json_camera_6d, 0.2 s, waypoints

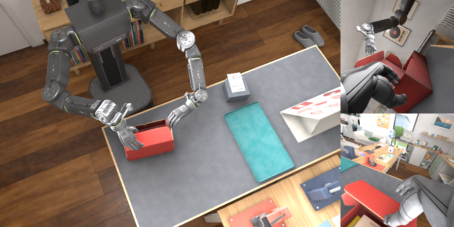R -136 106 1207, 37 19 91, 35 88 -33, 56, tips 12 5 105, 17 73 105, 4 73 105, -10 74 102, -23 75 92. L 11 47 1452, -41 78 47, 69 -7 72, 30, tips 12 -19 104, 17 -64 105, 3 -60 105, -10 -60 102, -23 -62 92. Base. Camera 1440, 3 -36 -93
{"right": {"position": [-0.136, 0.106, 1.207], "rotation": [0.859, -0.441, -0.259, 0.350, 0.876, -0.331], "gripper": 0.056, "thumb": [0.012, 0.005, 0.105], "index": [0.017, 0.073, 0.105], "middle": [0.004, 0.073, 0.105], "ring": [-0.010, 0.074, 0.102], "little": [-0.023, 0.075, 0.092]}, "left": {"position": [0.011, 0.047, 1.452], "rotation": [-0.592, -0.620, 0.514, 0.693, -0.066, 0.718], "gripper": 0.030, "thumb": [0.012, -0.019, 0.104], "index": [0.017, -0.064, 0.105], "middle": [0.003, -0.060, 0.105], "ring": [-0.010, -0.060, 0.102], "little": [-0.023, -0.062, 0.092]}, "base": [0.000, 0.000, 0.000]}

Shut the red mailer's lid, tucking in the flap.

{"right": {"position": [-0.136, 0.115, 1.223], "rotation": [0.860, -0.440, -0.259, 0.349, 0.877, -0.331], "gripper": 0.037, "thumb": [0.012, 0.016, 0.105], "index": [0.017, 0.062, 0.105], "middle": [0.004, 0.062, 0.105], "ring": [-0.010, 0.063, 0.102], "little": [-0.023, 0.064, 0.092]}, "left": {"position": [0.009, 0.050, 1.457], "rotation": [-0.590, -0.623, 0.513, 0.699, -0.076, 0.711], "gripper": 0.015, "thumb": [0.013, -0.019, 0.104], "index": [0.019, -0.055, 0.105], "middle": [0.003, -0.060, 0.105], "ring": [-0.010, -0.060, 0.102], "little": [-0.023, -0.062, 0.092]}, "base": [0.000, 0.000, 0.000]}
